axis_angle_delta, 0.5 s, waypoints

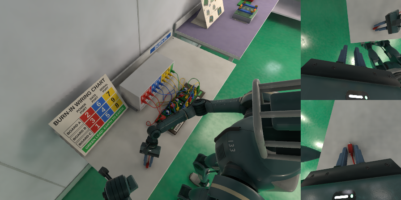R 400 180 19, -19 58 -79, 95 32 1, 22. L 381 380 292, 8 -3 -100, -38 -92 0, 22. Base. Camera 251 398 1055, 30 -48 -82, -84 -54 1

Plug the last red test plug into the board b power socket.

right position: 0.0 0.0 0.0; gripper: 0.0
base: 0.0 0.0 0.0
